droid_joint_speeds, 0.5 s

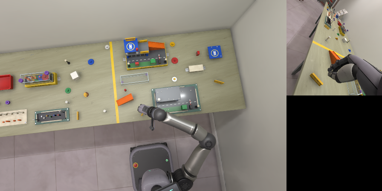R joints 120 38 76 99 -69 -53 5, 502 13 97, 0 3 -100, 59 81 2, 0, tips 13 36 103, 20 43 105, 5 44 105, -9 35 51. Torso joints 549. Base. Camera 405 18 1319, 16 -2 -99, -15 -99 0

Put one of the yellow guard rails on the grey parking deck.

[-0.06, 0.01, -0.02, 0.04, -0.09, 0.04, 0.05, 1.00, 0.000, -0.002, 0.001, 0.000, 0.000, 0.000, 0.000, 0.002, 0.000, 0.000, -0.001, 0.002, 0.000, 0.000, 0.000, 0.000]
